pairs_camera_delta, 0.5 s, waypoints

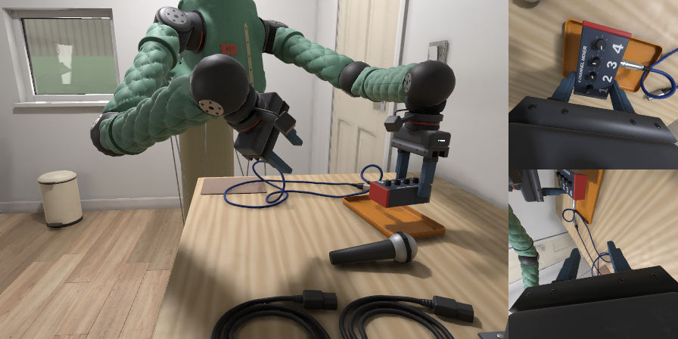R 68 -29 640, 57 46 68, -36 88 -30, 50. L 331 34 708, -4 96 26, -25 -26 93, 60. Camera 1098, 0 -96 -28

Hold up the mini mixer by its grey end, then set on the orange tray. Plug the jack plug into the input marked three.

R: position x=+0 y=-1 z=-2 rotation rx=-0.3 ry=+0.7 rz=-0.5 | L: position x=+6 y=+11 z=+3 rotation rx=-0.1 ry=+0.6 rz=+0.1 grip=-10
